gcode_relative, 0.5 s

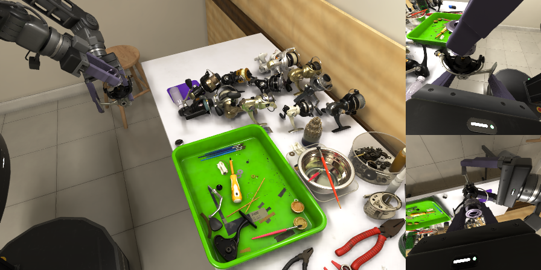R 501 183 210, 61 12 -78, -8 99 8, 42. L 483 195 106, 9 -77 -63, -99 1 -15, 87. Camera 554 -554 660, 17 67 -72, 94 -33 -8

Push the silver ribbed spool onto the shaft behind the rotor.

T1 G91 G1 X1.2 Y0.0 Z-7.4 A0.0 B0.0 C0.0 S32.2
T2 G91 G1 X0.0 Y-0.1 Z0.0 A0.0 B0.0 C0.0 S77.9
